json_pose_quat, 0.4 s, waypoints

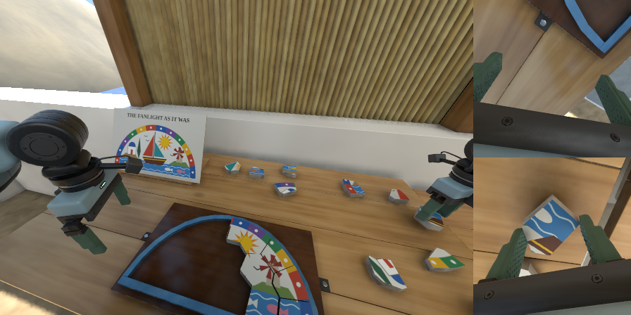R 548 -525 51, -1 0 -100, 24 -97 0, 62. L 427 298 111, 0 0 -100, -97 -22 0, 110. Base. Camera 229 6 425, 83 6 -55, 7 -100 0
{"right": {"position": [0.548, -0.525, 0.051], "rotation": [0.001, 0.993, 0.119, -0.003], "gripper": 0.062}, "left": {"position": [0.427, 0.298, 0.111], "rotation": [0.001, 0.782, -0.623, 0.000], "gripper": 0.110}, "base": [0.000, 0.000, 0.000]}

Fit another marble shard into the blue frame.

{"right": {"position": [0.517, -0.444, 0.084], "rotation": [-0.001, 0.940, 0.341, -0.001], "gripper": 0.037}, "left": {"position": [0.426, 0.298, 0.111]}}
